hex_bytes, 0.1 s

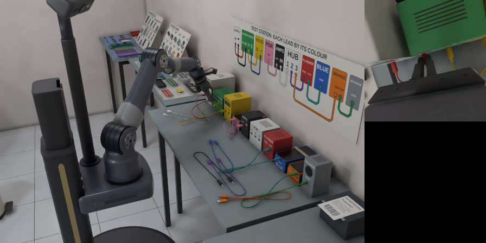R 116 779 1820, 40 91 13, 34 -1 -94, 10. Base. Camera 1638, -2 45 89, 100 4 0

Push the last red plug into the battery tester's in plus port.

7E18057F7800800800FFF8048017FF
